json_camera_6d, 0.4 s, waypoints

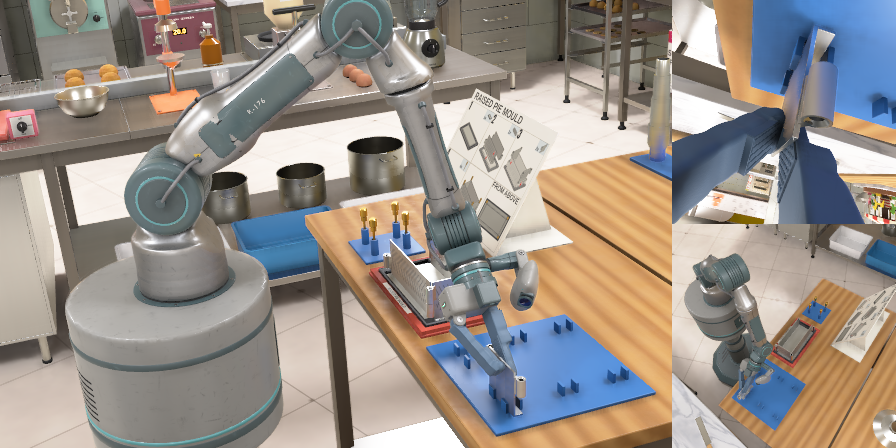R 260 228 1378, 27 89 -37, 95 -18 24, 2. Camera 830, -8 -92 -39
{"arm": {"position": [0.260, 0.228, 1.378], "rotation": [-0.150, 0.414, 0.898, 0.952, -0.184, 0.244], "gripper": 0.002}}

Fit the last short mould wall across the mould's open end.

{"arm": {"position": [0.255, 0.187, 1.372], "rotation": [-0.169, 0.420, 0.892, 0.942, -0.196, 0.271], "gripper": 0.000}}
